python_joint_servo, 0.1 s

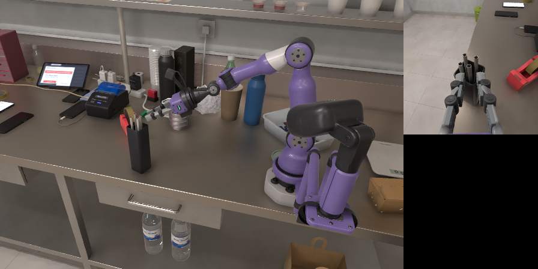R joints 10 7 121 -21 -8 -14, 443 16 209, 87 20 -45, 23 -97 0, 17. Camera 118 734 641, 19 -82 -54, -97 -24 3
arm.servo_j([0.169, 0.118, 2.108, -0.358, -0.145, -0.243])
arm.gripper.move(0.017)

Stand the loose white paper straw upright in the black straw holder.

arm.servo_j([0.229, -0.028, 2.197, -0.409, -0.079, -0.255])
arm.gripper.move(0.050)
